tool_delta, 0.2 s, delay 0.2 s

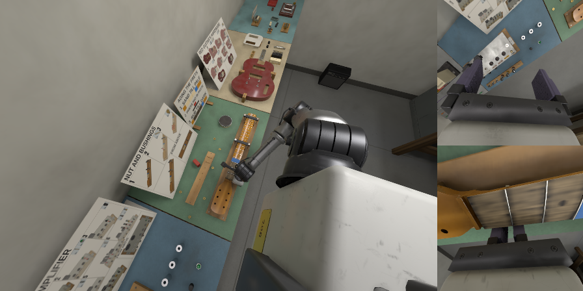R 103 863 189, -9 100 3, 36 0 93, 13. L -261 356 -362, -18 95 25, 93 8 36, 94. Base. Head -69 66. Camera 890, 0 91 41, 100 0 0

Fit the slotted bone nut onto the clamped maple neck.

R501500499500500500487 L500500500 B500500500 E500500
